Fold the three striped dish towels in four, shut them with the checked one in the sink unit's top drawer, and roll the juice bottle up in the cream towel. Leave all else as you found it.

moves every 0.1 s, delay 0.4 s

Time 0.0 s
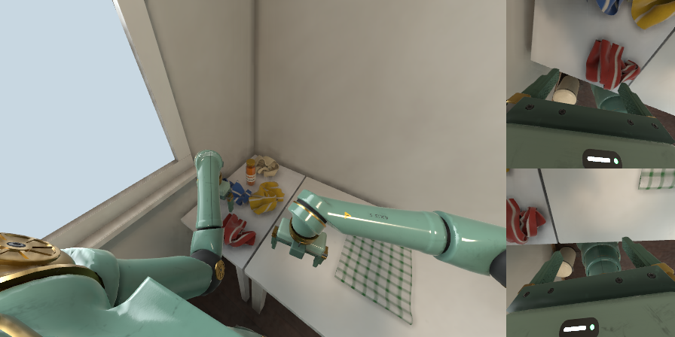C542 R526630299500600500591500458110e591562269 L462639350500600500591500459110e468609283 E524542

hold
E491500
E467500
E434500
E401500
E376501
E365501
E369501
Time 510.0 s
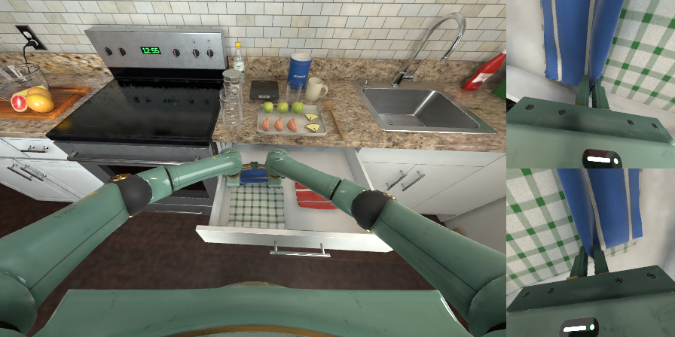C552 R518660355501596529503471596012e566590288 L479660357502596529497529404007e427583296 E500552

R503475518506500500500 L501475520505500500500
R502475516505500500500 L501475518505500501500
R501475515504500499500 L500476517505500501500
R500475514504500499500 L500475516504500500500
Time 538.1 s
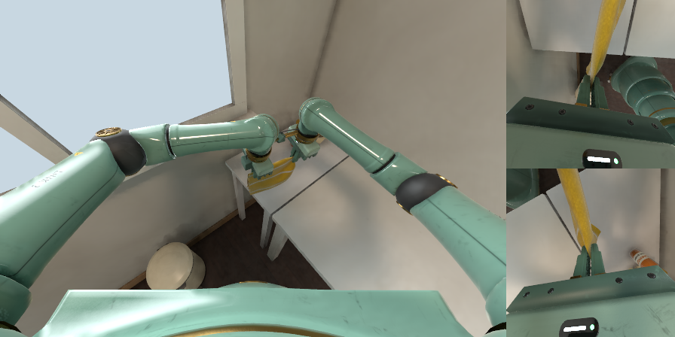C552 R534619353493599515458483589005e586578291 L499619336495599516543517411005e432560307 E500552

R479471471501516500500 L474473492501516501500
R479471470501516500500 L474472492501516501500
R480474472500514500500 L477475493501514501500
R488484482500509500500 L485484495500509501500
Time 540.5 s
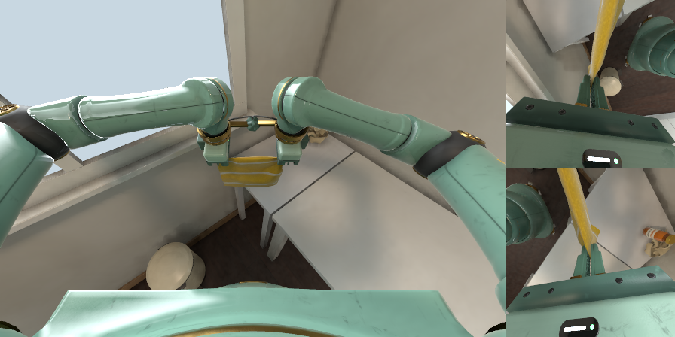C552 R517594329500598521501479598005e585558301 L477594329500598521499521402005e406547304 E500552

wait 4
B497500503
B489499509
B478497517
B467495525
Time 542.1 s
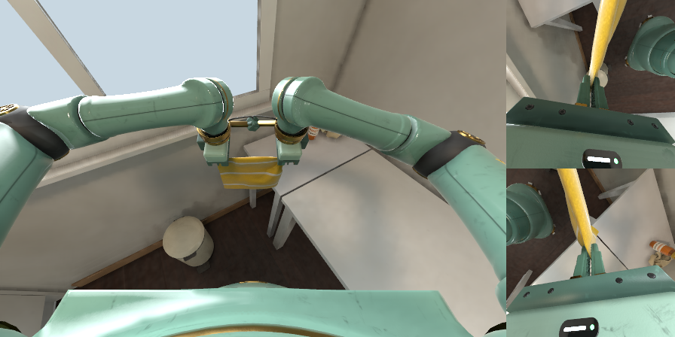C552 R517594329500598521501479598005e585558300 L477594329500598520499520402005e406546303 E500552

B437490550
B443491545
B448492541
B457494534
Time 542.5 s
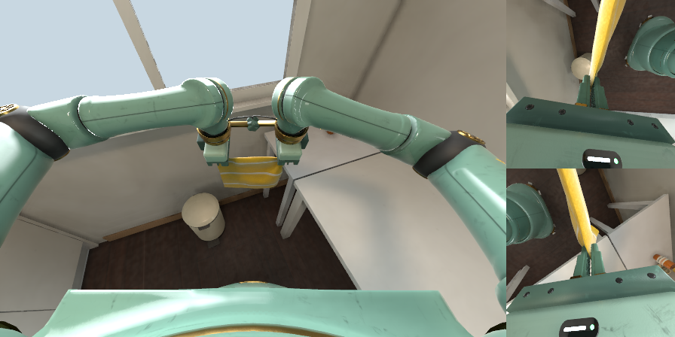C552 R517594329500598521501479598005e587558303 L477594329500598521499521402005e408547309 E500552

B466495527
B477496518
B486498511
hold
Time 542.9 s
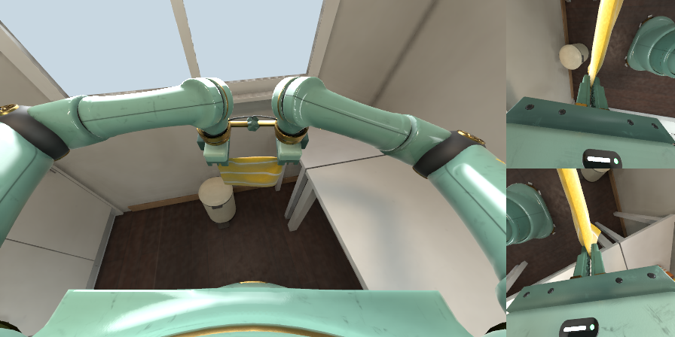C552 R517594329500598521501479598005e585558301 L477594329500598521499521402005e406547305 E500552

B499502505
B500505511
B499508517
B498511523
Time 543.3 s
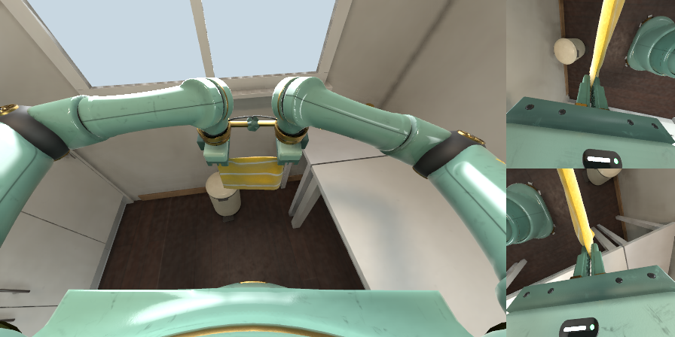C552 R517594329500598521501479598005e585558301 L477594329500598521499521402005e406547305 E500552

B497514529
B497516536
B496518542
B496521546
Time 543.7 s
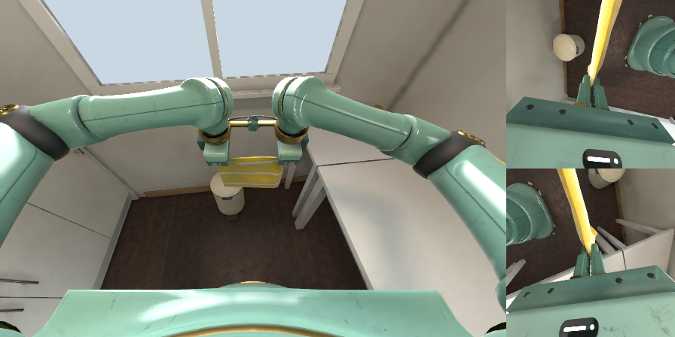C552 R517594329500598521501479598005e586558300 L477594329500598521499521402005e407546305 E500552

B495523552
B494525557
B493528562
B492530566
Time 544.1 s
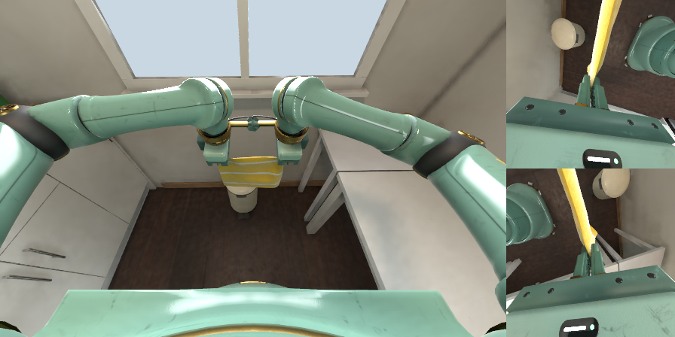C552 R517594329500598521501479598005e588558299 L477594329500598521499521402005e409547305 E500552

B492531570
B492532574
B491534576
B490536580
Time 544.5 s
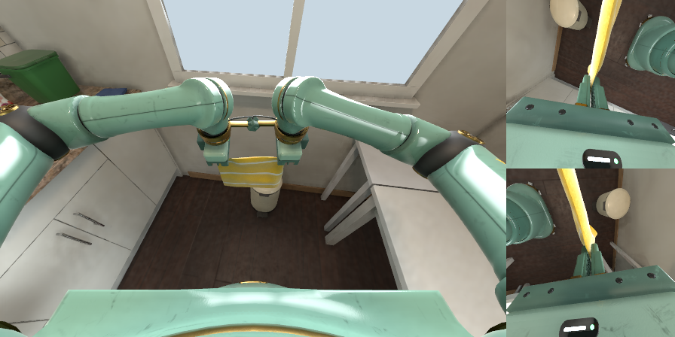C552 R517594329500598521501479598005e589558299 L477594329500598521499521402005e410547306 E500552

B490536582
B490537584
B490538585
B490538587
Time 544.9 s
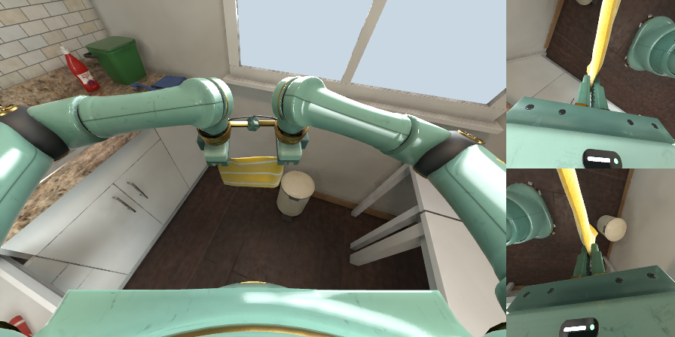C552 R517594329500598521501479598005e589558298 L477594329500598521499521402005e410547306 E500552

B490538587
B490538585
B490538585
B490538585
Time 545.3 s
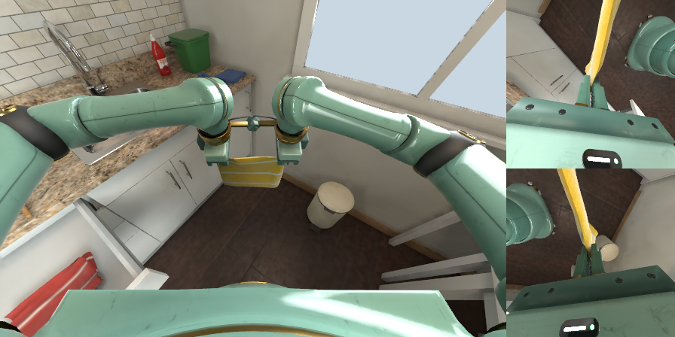C552 R517594329500598521501479598005e590558298 L477594329500598521499521402005e411547307 E500552

B490537583
B490536582
B490535580
B491534576
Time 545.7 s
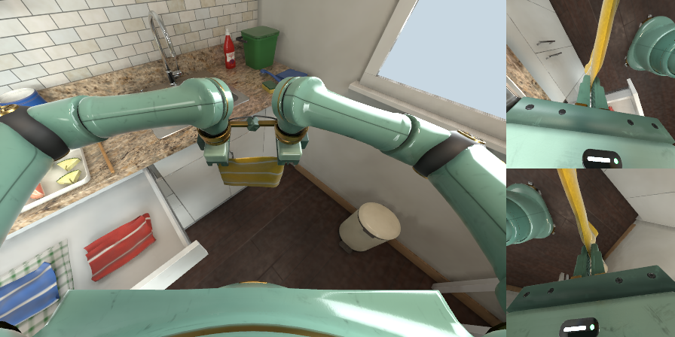C552 R517594329500598521501479598005e590558298 L477594329500598521499521402005e411547307 E500552

B492532572
B492531570
B493529566
B493527561
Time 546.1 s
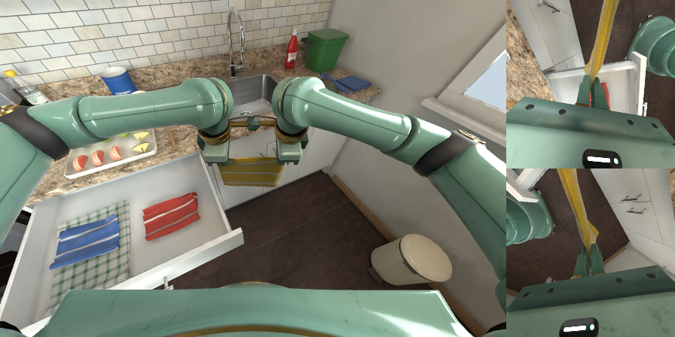C552 R517594329500598521501479598005e589558298 L477594329500598521499521402005e411547307 E500552

B494525556
B495523552
B495521547
B495519541
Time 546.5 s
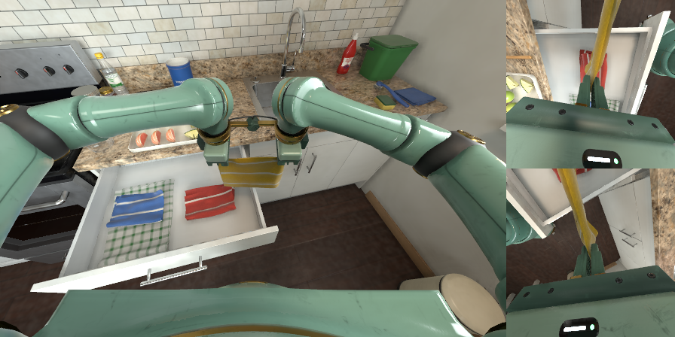C552 R517594329500598521501479598005e589558299 L477594329500598521499521402005e410547306 E500552

B496516536
B497513530
R501500500500500500500 B498510523
B499508517
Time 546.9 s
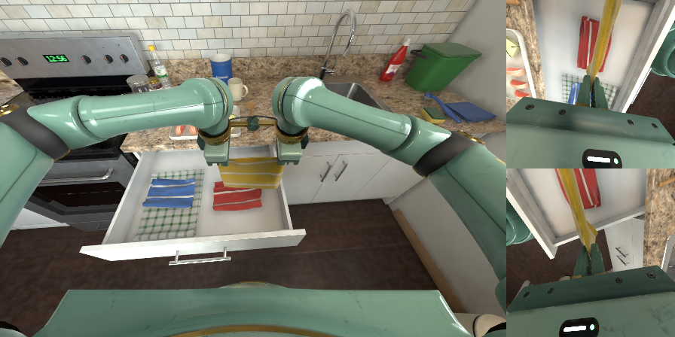C552 R517594329500598521501479598005e588558299 L477594329500598521499521402005e409547305 E500552

B499505511
B500502505
hold
hold
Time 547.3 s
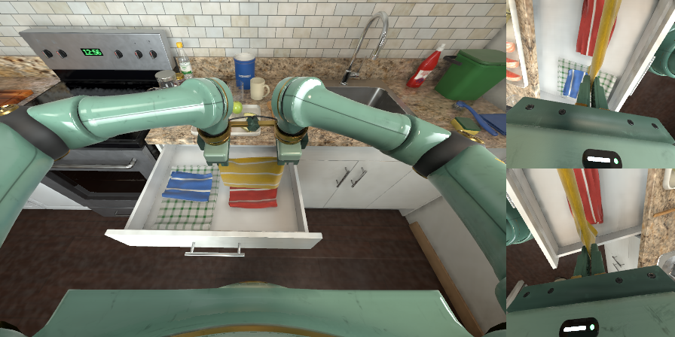C552 R517594329500598521501479598005e586558300 L477594329500598521499521402005e407547305 E500552

hold
R500499499
hold
hold
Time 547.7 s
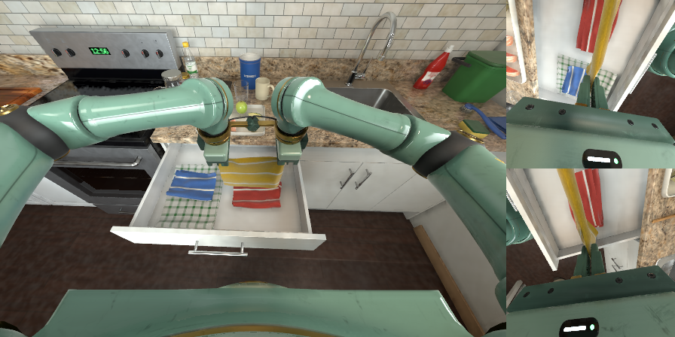C552 R517594329500598521501479598005e585558301 L477594329500598521499521402005e406547304 E500552

hold
hold
R502507514502500500500 L502509514502500500500
R504515530504500500500 L504518530504500500500
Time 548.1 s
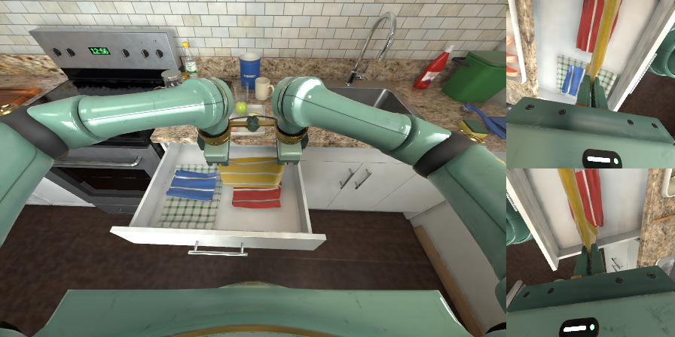C552 R517594329500598521501479598005e585558301 L477594329500598521499521402005e406547304 E500552

R506519537505500500500 L505522537505500500500
R506518537505500500500 L505521537506500500500
R505518536506500500500 L505521536506500500500
R505518536506499500500e489520495 L505521536506500500500
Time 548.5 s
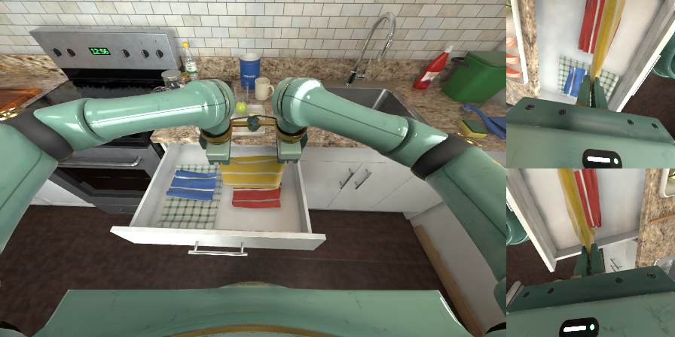C552 R517596333500597522501478597005e585559301 L478597334500597522499522403005e407548304 E500552

R505518534506499500500 L504522534506500500500
R504518531506500500500 L503522531506500500500
R503518526505500500500 L502521526505500500500
R502518521504500500500 L502521521505500500500
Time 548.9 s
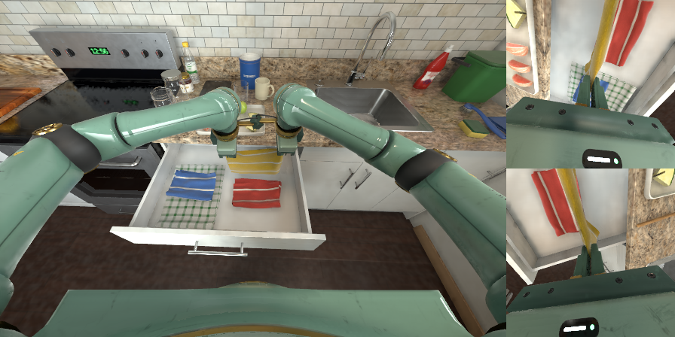C552 R519604349500596529500471596004e581567299 L480606349500596528499528404005e413556305 E500552

R502519517504500500500 L501522517504500500500
R501519514505500500500 L499522514504500500500
R500519511504500500500 L500521511504500500500
R500517507504500500500 L499519507504500500500
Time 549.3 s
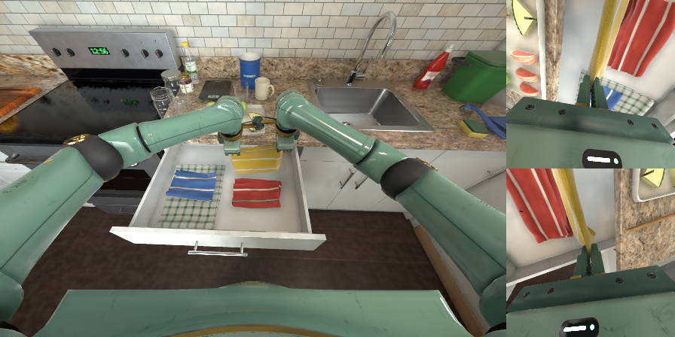C552 R521611360500594534500466594004e577573298 L481614360500594534499534406005e419562304 E500552

R500515501502500501500 L499516500502500500500
R501513495500500501500 L500514494500500500500
R501511490499500500500 L500512489499500500500
R501510487 L500511486498500500500
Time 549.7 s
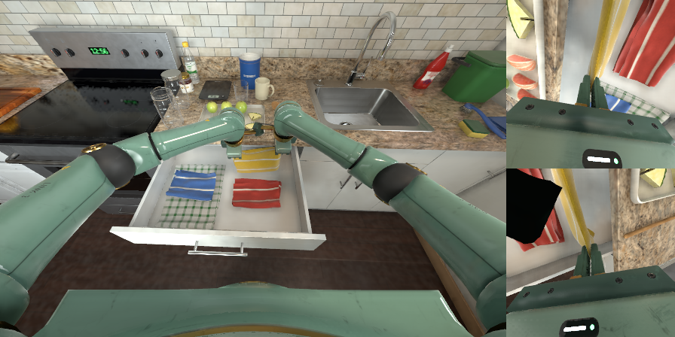C552 R521621367501592539500461592004e574576297 L482625367500592539500539408005e423567303 E500552

R500510486498500500500 L499511486
R500510486 L499511486499500500500
R500511487498500500500 L499510488498500500500
R501512488 L500510490
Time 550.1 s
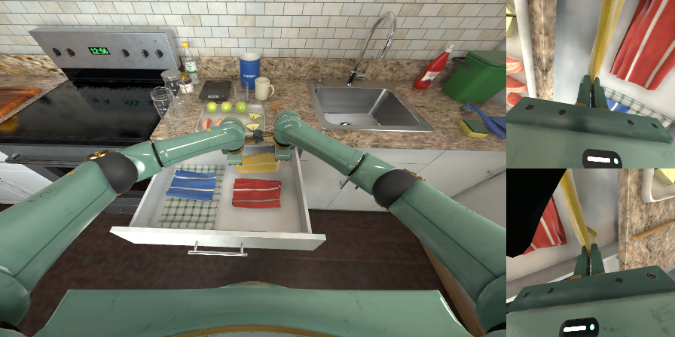C552 R521626366500592539500461592004e575579295 L482630365500592539500539408005e423571302 E500552

R501512488498500500500 L500510491498500500500
R501512488 L500510491
R500512488499500500500 L499510491499500501500
R500512487498500500500 L499510490498500501500
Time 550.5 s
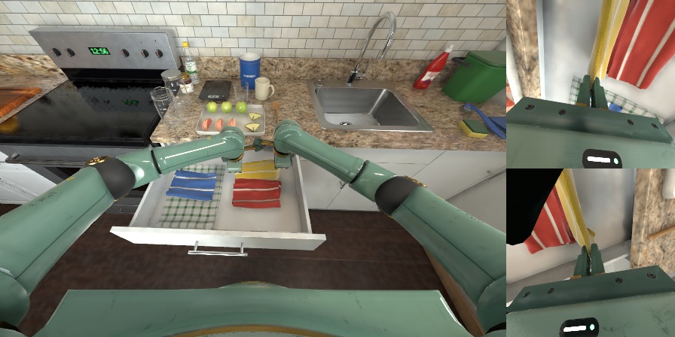C552 R521631359500593537500463593004e577582292 L482635359500593537500537407005e421573300 E500552

R500512486 L500510489
R501512486498500499500 L500510488498500500500
R501513484 L500511487
R500512484498500500500 L499510486498499500500
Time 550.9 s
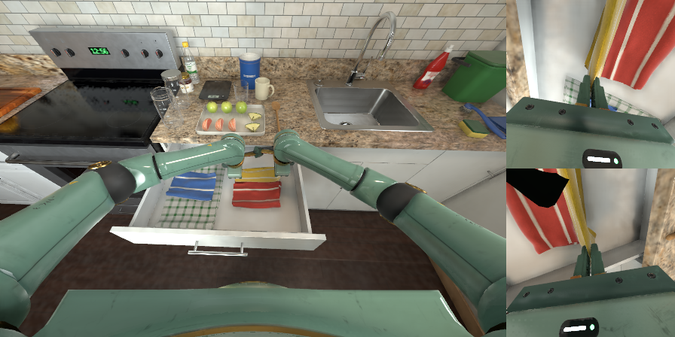C552 R521637354500594535500465594004e578584290 L481640356500594535499535406005e421576299 E500552

R500513484 L499510485
R500513484498500500500 L500510486498500500500
R500512484 L500510487
R501512484498500500500 L500510486498500500500
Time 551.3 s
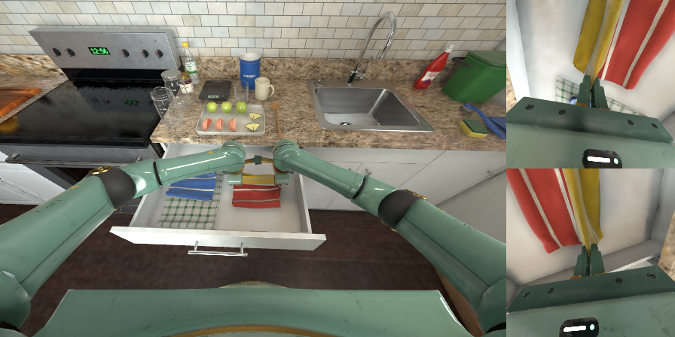C552 R521642348500595533500467595004e579587287 L482645350500595532499532405005e420578297 E500552

R501512484 L500511485
R500513483498500500500 L500511486498500500500
R500513483 L500510486
R500513484498500500500 L500510486498500500500
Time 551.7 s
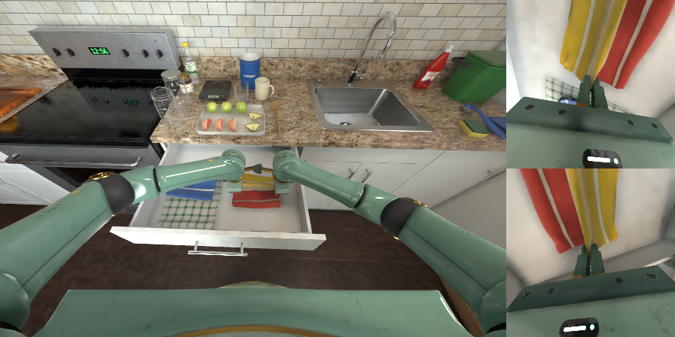C552 R521648341500595530500470595004e580590284 L481649345500595530500530405005e419580295 E500552

R500512484 L500510486
R500512485498500500500 L499510487498500500500
R500507490 L499506491
R501502496
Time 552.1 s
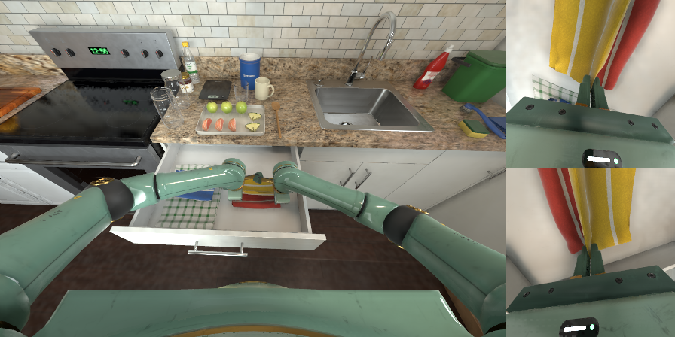C552 R521654334500596528501472596004e582593280 L482654338500596528500528404005e418583293 E500552

R501500499
hold
R500499499500500500511 L500499500500500500511
R500499497497500500500 L500499497497500500500
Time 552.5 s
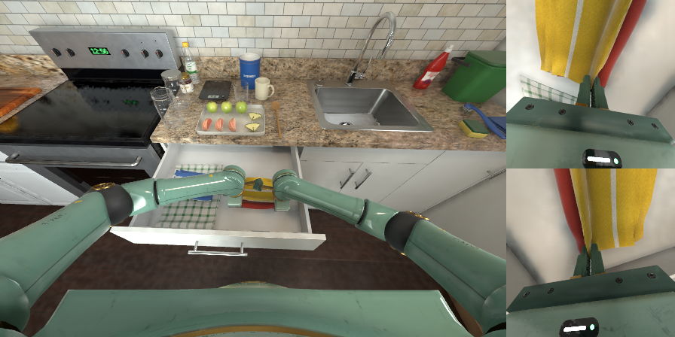C552 R521657329500597526501474597004e582595278 L481657334500597526500526403005e418585292 E500552

R500499494494500500525 L500499494495500500516
R500499493493500500500 L501499493494500500500
R500499492493500500515 L500499492493500500516
R499497493493500500500 L500497492492500500500
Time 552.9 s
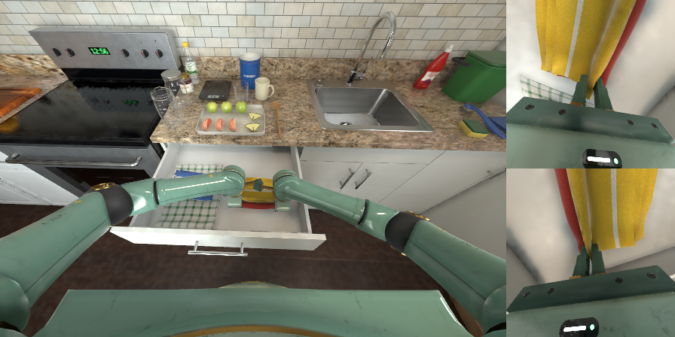C552 R521657329500597525501475597016e583595278 L481657334500597525500525403016e418585291 E500552

R499494493494500500500 L500494492493500500500
R500489494495500500500 L500490493495500500500
R501485495496500500504 L500485493497500500504
R500480495 L500479493497500500500
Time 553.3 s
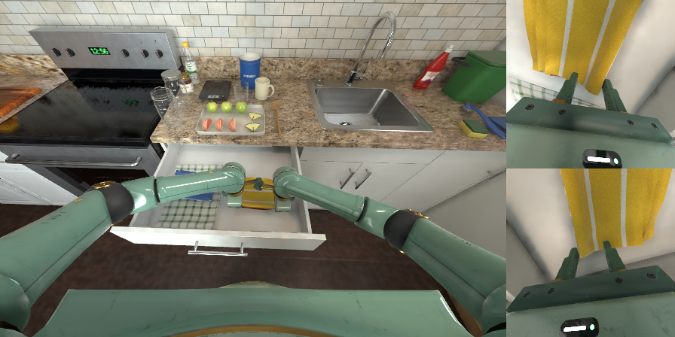C552 R521657326500599515501485599046e582594278 L481657331500599516500516401046e418585292 E500552

R500475495498500500500 L499475493
R502469495 L498470492498500500500
R503465495 L498465492
R503462494 L498462491
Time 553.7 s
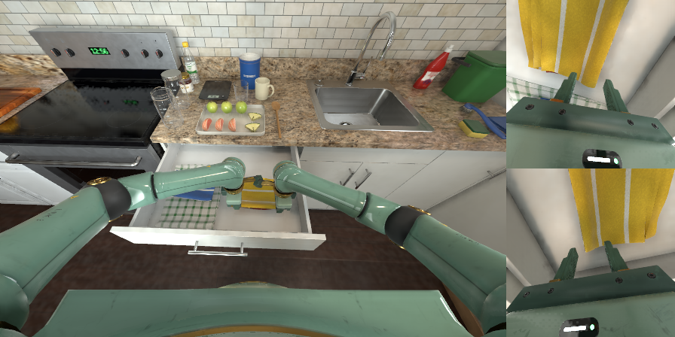C552 R521652324500600509501491600050e582593280 L481652328500600509500509400050e417583293 E500552

R503464495 L497464492
R501477497 L498477495
R501491498 L499491498
L500499499
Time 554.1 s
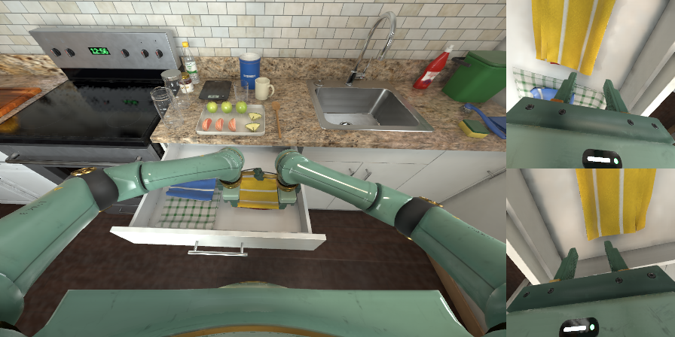C552 R522638322499600508501492600050e586588283 L481638325501600507499507400050e413577296 E500552

R500500500
hold
hold
hold
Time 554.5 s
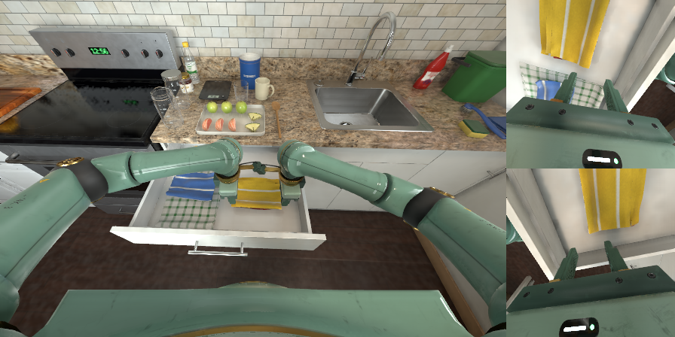C552 R523630320500600507500493600050e588583286 L480630323500600507499507400050e411571298 E500552

R499500500
hold
hold
hold
R506485498502500500500 L496497484501500500487
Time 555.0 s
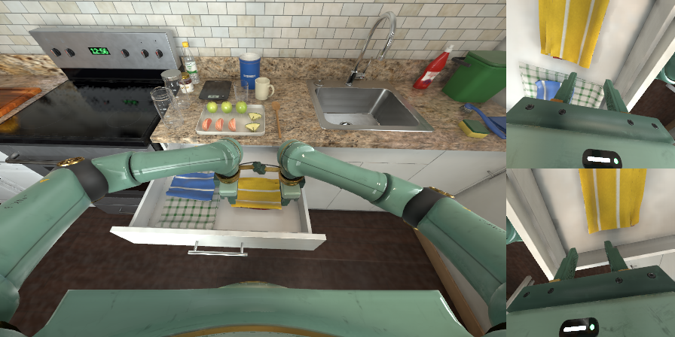C552 R523631320500600507500493600050e588583286 L480630323500600507499507400050e411571298 E500552

R512470496504500500500 L493495468501500500474
R514465494505500500500 L492494462501500500500
R514469494504500500500 L492496462501500501491
R515473495503500500500 L493498464
R515476495503500500500e515486498 L494500465499500500493
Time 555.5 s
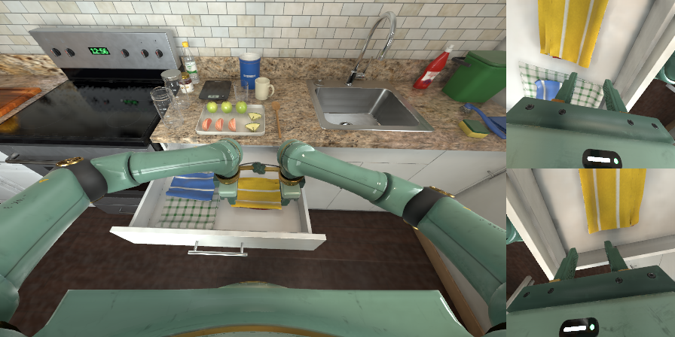C552 R523629320500600508501492600050e589582286 L479630320500600507499507400037e409571297 E500552

R516479495503500499500e515488496 L495501465
R516481496503500499500 L495502466500500500493
R515481497503500500500 L495504469
R514480497503500500500 L494507471
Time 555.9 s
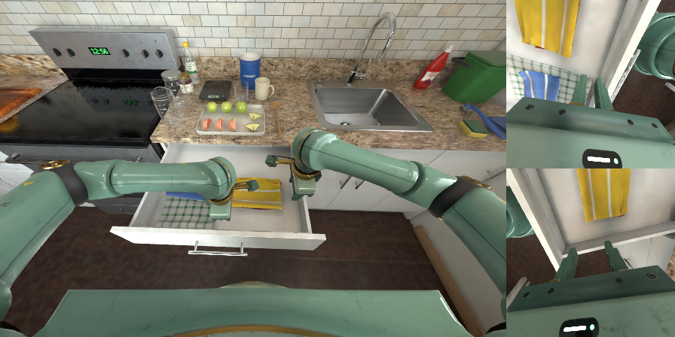C552 R529615318499599515500485599050e597574287 L476628305500600510499510400015e404571295 E500552

R513478498502500500500 L494511477
R511478498502500500500 L494515483501500500500
R509478499 L496519489503500500500
R508479500501500500500 L497522495504500500500
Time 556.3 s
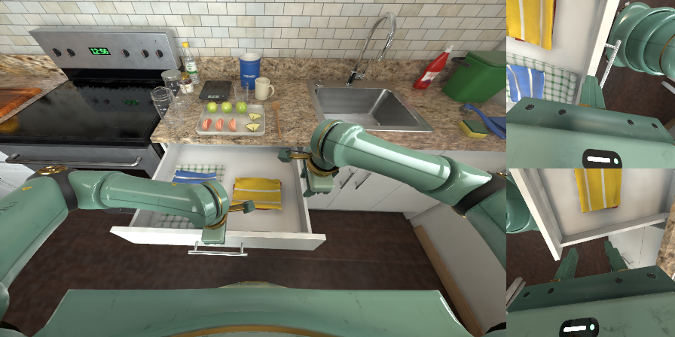C552 R536607316500598520500480598050e604568285 L474630291500600509499509400000e402573293 E500552

R507481500501500500500 L498524499505500500500
R506483500 L500522501505500500500
R503489500 L500513500
R501496500 L500504500
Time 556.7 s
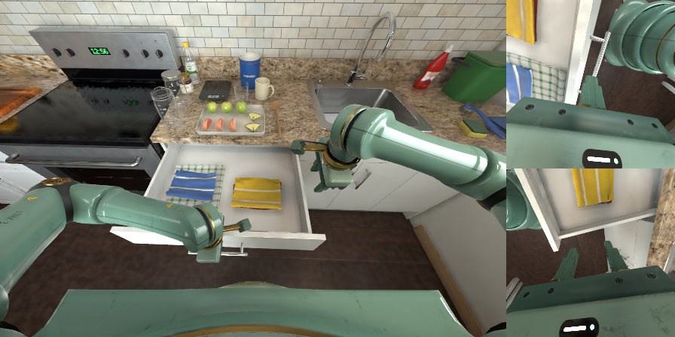C552 R541597316500597523500477597050e609561284 L471636284500599512499512401000e400578289 E500552

hold
hold
L500500505502500500500
L500500511504500500500
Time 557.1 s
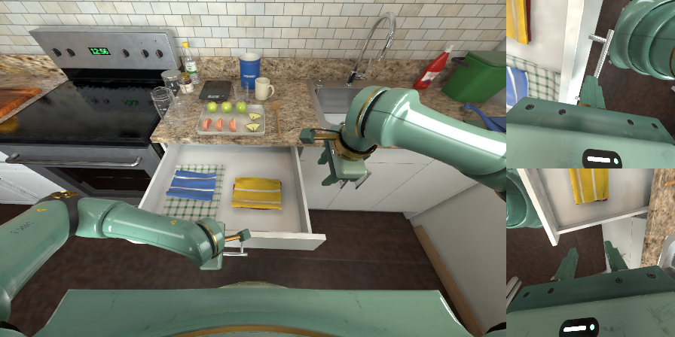C552 R543591316500597524500476597050e611556284 L471645284500598517499517402000e400583285 E500552

L500500514505500500500
L500500514505500500500
L500500513505500500500
L500500515505500500500
